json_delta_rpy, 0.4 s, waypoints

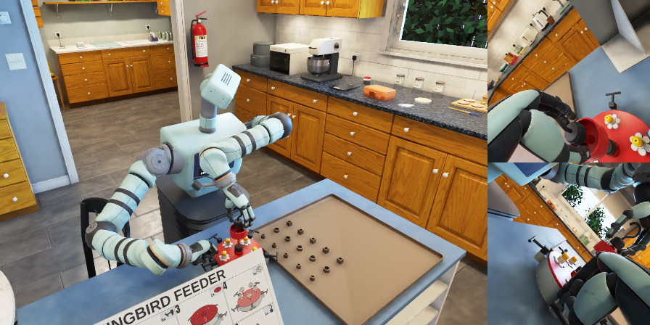R 485 -231 41, -4 42 -91, -8 90 42, 0, tips 18 37 68, 15 40 104, 5 37 63. L 504 -140 154, 0 0 -100, -94 -35 0, 38, tips 12 -14 104, 20 -65 105, 5 -65 105. Base. Camera 1172 -576 752, -74 50 -45, 57 82 -1

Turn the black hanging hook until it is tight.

{"right": {"position": {"x": 0.0, "y": -0.1, "z": 0.0}, "thumb": {"thumb_x": 0.6, "thumb_y": 0.0, "thumb_z": -0.3}, "index": {"index_x": -0.6, "index_y": 0.5, "index_z": -0.1}, "middle": {"middle_x": 0.0, "middle_y": 0.0, "middle_z": -0.1}}, "left": {"position": {"x": 0.2, "y": 0.5, "z": 0.3}, "grip": 0.35, "thumb": {"thumb_x": 0.0, "thumb_y": -5.0, "thumb_z": 0.0}, "index": {"index_x": 0.0, "index_y": 5.0, "index_z": 0.0}, "middle": {"middle_x": 0.0, "middle_y": 5.0, "middle_z": 0.0}}, "base": {"forward": 0.1, "left": 0.0, "turn_left": 0.0}}
